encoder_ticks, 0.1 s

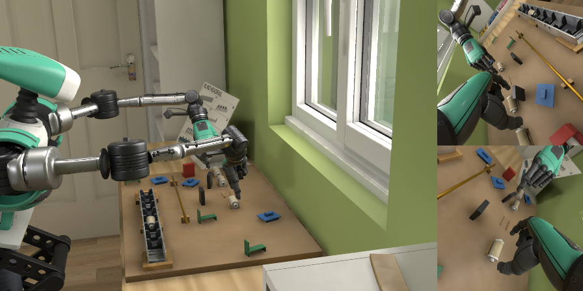R joints 111 14 -99 46 129 -61 -70, 698 -10 70, 17 0 -99, 0 100 0, 44, tips 15 6 125, 15 87 125, 6 44 74, -10 40 66, -21 39 60. L joints 110 47 -90 72 123 -71 -71, 641 199 101, 14 -1 -99, -2 100 -2, 44, tips 15 -6 124, 15 -87 126, 6 -43 74, -10 -40 66, -21 -39 60. Torso joints 118. Base. Camera 393 -1501 686, 16 94 -30, 98 -18 -4
3315,2206,917,2574,3512,1349,1250,44,15,6,125,15,87,125,6,44,74,-10,40,66,-21,39,60,3303,2584,1029,2863,3450,1243,1235,44,15,-6,124,15,-87,126,6,-43,74,-10,-40,66,-21,-39,60,118,0,0,2048

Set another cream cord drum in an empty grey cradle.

3315,2208,917,2577,3511,1350,1250,44,15,7,124,15,87,125,6,44,75,-10,40,67,-21,39,59,3294,2538,1039,2693,3459,1177,1131,44,15,-6,124,15,-88,126,6,-43,74,-10,-40,66,-21,-39,60,118,0,0,2048
